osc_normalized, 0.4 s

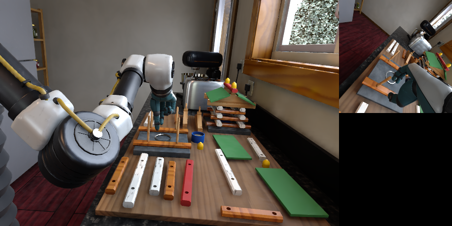R 471 -360 121, 5 -1 -100, 94 32 5, 33, tips 15 23 125, 24 71 125, 7 71 125, -10 40 66, -22 39 60. Base. Camera -171 -662 366, 89 36 -28, 40 -92 6

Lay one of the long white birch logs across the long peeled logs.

[-0.271, -0.044, 0.053, -0.003, -0.024, -0.601, 0.33, 0.000, 0.000, 0.000, 0.000, 0.000, 0.000, 0.000, 0.000, 0.000, 0.000, 0.000, 0.000, 0.000, 0.000, 0.000, 0.000, 0.000, 0.000]
